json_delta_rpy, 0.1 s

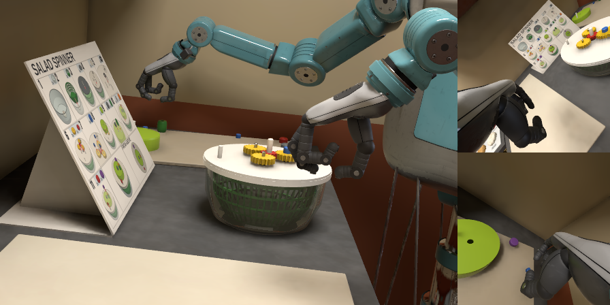R 245 -783 98, 0 0 -100, 45 -89 0, 13, tips 17 27 107, 17 67 108, 7 43 74. L 571 47 175, 0 0 -100, -57 82 0, 10, tips 18 -29 107, 18 -65 108, 7 -44 74. Base. Camera 1218 541 402, -67 -70 -25, -74 66 11

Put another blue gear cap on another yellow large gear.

{"right": {"position": {"x": -3.5, "y": -14.9, "z": -10.1}, "rotation": {"roll": 0.0, "pitch": 0.1, "yaw": -3.4}}}
